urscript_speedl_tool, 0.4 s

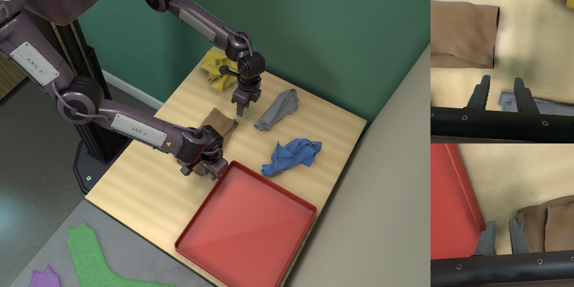R 8 1115 505, 3 100 -3, -74 4 67, 20. L 118 1085 738, -4 100 -6, 53 7 84, 36. Base. Camera 1957, 2 88 48, 100 -2 0

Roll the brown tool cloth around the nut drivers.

speedl(in_tool([-0.002, 0.017, -0.031, 0.00, 0.00, 0.00]), a=5) # right
rq_move(176) # right
speedl(in_tool([0.000, 0.000, 0.000, 0.00, 0.00, 0.00]), a=5) # left
rq_move(172) # left
set_base([0.000, 0.000, 0.000])
